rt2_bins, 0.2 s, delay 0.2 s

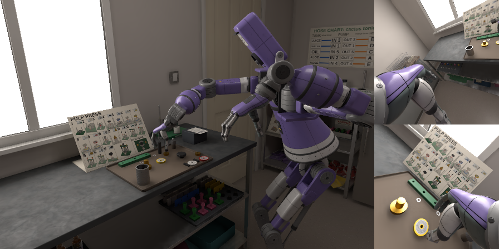R 643 -71 92, 0 -1 -100, 83 -56 1, 58, tips 15 11 124, 23 83 125, 6 84 125, -10 40 66. L 329 453 321, 0 0 -100, -100 -9 0, 96, tips 15 12 123, 21 -106 124, 4 -106 125, -13 -107 122. Base. Camera 518 1264 611, -1 -96 -29, -100 2 -3

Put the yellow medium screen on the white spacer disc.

0 128 128 126 128 127 128 101 128 128 128 128 128 128 128 128 128 128 128 128 128 128 128 128 128 128 0 128 128 128 128 128 128 128 128 128 128 128 128 128 128 128
